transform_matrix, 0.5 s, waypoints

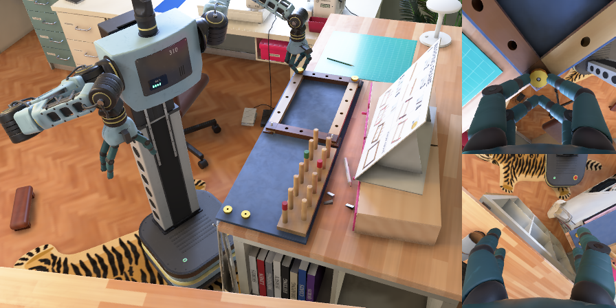R 400 -300 1218, 0 0 -100, 0 100 0, 112, tips 19 -66 131, 19 66 131, -19 66 131, -19 -66 131. L 131 590 967, 0 0 -100, -17 -99 0, 20, tips 19 18 129, 19 -19 130, -19 -5 127, -19 4 126. Base. Camera 1314 -574 2049, -61 40 -69, 62 78 -9
right matrix: -1.000 0.000 -0.002 0.400 0.000 1.000 -0.002 -0.300 0.002 -0.002 -1.000 1.218; gripper: 0.112; thumb: 0.019 -0.066 0.131; index: 0.019 0.066 0.131; middle: -0.019 0.066 0.131; ring: -0.019 -0.066 0.131
left matrix: 0.986 -0.168 0.004 0.131 -0.168 -0.986 0.001 0.590 0.004 -0.001 -1.000 0.967; gripper: 0.020; thumb: 0.019 0.018 0.129; index: 0.019 -0.019 0.130; middle: -0.019 -0.005 0.127; ring: -0.019 0.004 0.126
base: 0.000 0.000 0.000

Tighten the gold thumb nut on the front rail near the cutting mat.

right matrix: -1.000 0.000 -0.003 0.401 0.000 1.000 0.000 -0.300 0.003 0.000 -1.000 1.218
left matrix: 0.972 -0.235 0.001 0.132 -0.235 -0.972 0.000 0.591 0.001 0.000 -1.000 0.968; gripper: 0.005; thumb: 0.018 -0.009 0.117; index: 0.019 0.021 0.104; middle: -0.019 0.023 0.107; ring: -0.019 -0.022 0.107
